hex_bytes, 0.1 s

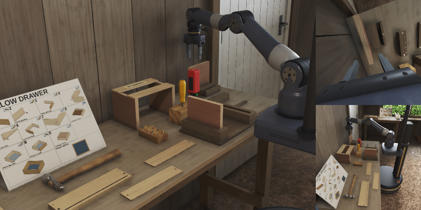R 179 508 2022, 0 100 0, 73 0 -69, 60. Base. Camera 714, -1 36 93, 100 3 0

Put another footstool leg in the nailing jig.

81D80D87C800800800877800800800
